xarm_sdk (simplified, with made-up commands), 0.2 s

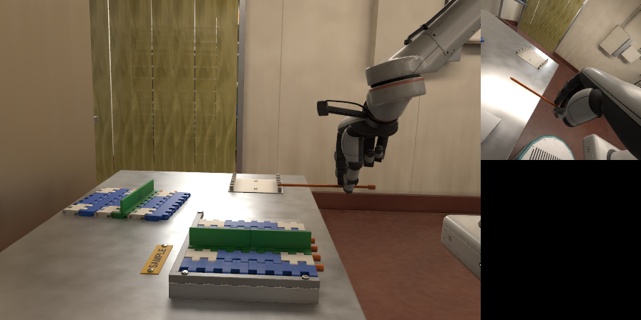R 416 -51 89, 1 -23 -97, 2 -97 23, 3, tips 22 56 175, 31 80 176, 8 80 176, -14 57 94, -30 56 84. Base. Camera 612 892 315, 4 -98 -19, -100 -4 2
arm.set_servo_cartesian([416.0, -51.3, 89.3, 166.8, -0.4, 1.1])
arm.set_gripper_position(16)
arm.move_thumb(21.8, 56.2, 174.7)
arm.move_index(30.7, 79.9, 175.8)
arm.move_middle(7.9, 80.1, 176.0)
arm.move_ring(-13.9, 57.2, 94.0)
arm.move_little(-29.9, 55.7, 84.4)
base.move(0.0, 0.0, 0.0)

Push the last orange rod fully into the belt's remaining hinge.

arm.set_servo_cartesian([392.9, 5.4, 82.8, 168.5, 0.2, 1.1])
arm.set_gripper_position(2)
arm.move_thumb(22.0, 58.9, 173.8)
arm.move_index(30.5, 78.2, 175.2)
arm.move_middle(7.9, 79.1, 175.6)
arm.move_ring(-13.9, 57.2, 94.2)
arm.move_little(-29.5, 55.7, 84.4)
base.move(0.0, -0.1, 0.0)
